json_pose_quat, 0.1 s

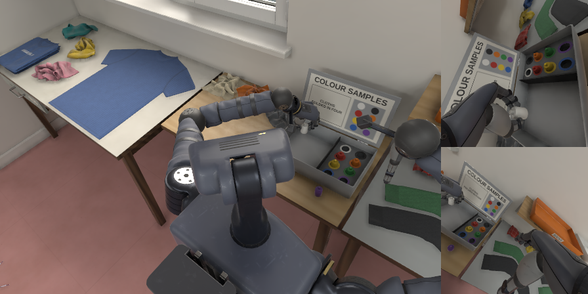R 443 -161 352, 0 0 -100, 100 0 0, 96, tips 15 -12 123, 21 106 124, 4 106 125, -13 107 122, -28 104 102. L 624 178 143, 22 21 -95, -68 74 0, 19, tips 15 -28 124, 24 -63 125, 6 -62 125, -11 -42 56, -22 -42 51. Base. Camera -165 -187 1006, 45 49 -75, 64 -76 -11
{"right": {"position": [0.443, -0.161, 0.352], "rotation": [0.000, 0.707, 0.707, 0.000], "gripper": 0.096, "thumb": [0.015, -0.012, 0.123], "index": [0.021, 0.106, 0.124], "middle": [0.004, 0.106, 0.125], "ring": [-0.013, 0.107, 0.122], "little": [-0.028, 0.104, 0.102]}, "left": {"position": [0.624, 0.178, 0.143], "rotation": [0.143, -0.358, 0.921, 0.057], "gripper": 0.019, "thumb": [0.015, -0.028, 0.124], "index": [0.024, -0.063, 0.125], "middle": [0.006, -0.062, 0.125], "ring": [-0.011, -0.042, 0.056], "little": [-0.022, -0.042, 0.051]}, "base": [0.000, 0.000, 0.000]}

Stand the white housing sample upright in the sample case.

{"left": {"position": [0.628, 0.160, 0.144], "rotation": [0.146, -0.293, 0.944, 0.046], "gripper": 0.005, "thumb": [0.015, -0.038, 0.122], "index": [0.023, -0.057, 0.123], "middle": [0.006, -0.057, 0.123], "ring": [-0.011, -0.043, 0.056]}, "base": [0.000, 0.000, -0.001]}
